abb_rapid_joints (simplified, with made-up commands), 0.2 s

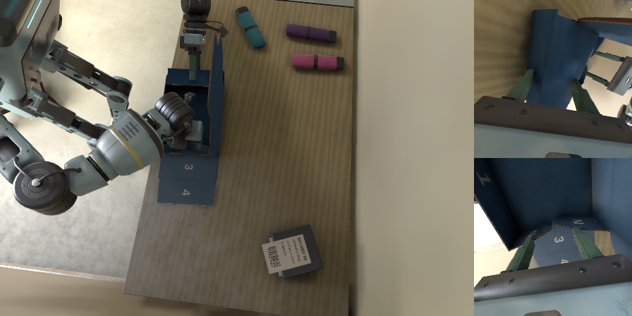R joints 113 38 -93 93 85 -84 -42, 540 -197 80, -2 -1 -100, 99 14 -2, 70. L joints 82 39 -67 103 88 -48 56, 507 37 74, 10 -77 -63, 9 -62 78, 66. Torso joints 368. Base. Camera 757 -501 986, -7 31 -95, 98 21 0
T_ROB_R: MoveAbsJ [113.1,37.9,-92.7,93.5,85.1,-84.4,-41.9], v10, fine, tool0;
T_ROB_R: g_MoveTo 69.6;
T_ROB_L: MoveAbsJ [82.3,39.1,-67.2,102.7,88.4,-48.5,55.5], v10, fine, tool0;
T_ROB_L: g_MoveTo 66.0;
Set_torso [368.3];
Set_base [0.0,0.0,0.0];

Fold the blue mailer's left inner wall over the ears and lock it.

T_ROB_R: MoveAbsJ [112.0,37.8,-93.6,92.9,84.2,-83.6,-42.3], v50, fine, tool0;
T_ROB_R: g_MoveTo 70.6;
T_ROB_L: MoveAbsJ [86.3,35.9,-70.4,103.3,80.0,-52.1,65.7], v80, fine, tool0;
T_ROB_L: g_MoveTo 61.0;
